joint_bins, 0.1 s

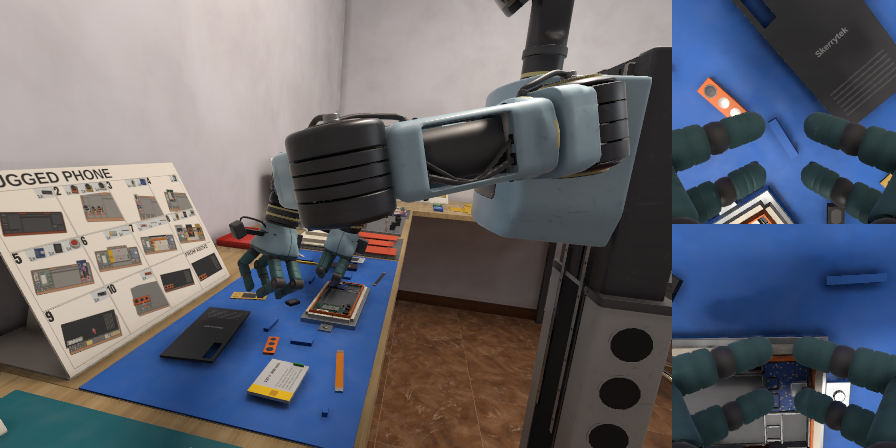R joints 86 28 -109 116 -118 76 6, 405 -60 25, 25 -4 -97, -1 -100 4, 10, tips 19 -14 109, 19 13 108, -19 14 108, -19 -14 108. L joints 76 35 -89 103 -116 94 32, 476 147 58, 15 21 -97, 81 -59 0, 20, tips 19 18 109, 19 -18 109, -19 -19 109, -19 19 109. Torso joints 655. Base. Camera 238 708 326, 20 -96 -21, -97 -21 6

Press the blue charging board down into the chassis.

128 128 128 128 127 128 128 6 128 128 129 128 129 129 128 128 128 128 128 128 128 128 128 128 128 128 128 46 128 128 128 128 128 128 128 128 128 128 128 128 128 128 128 128
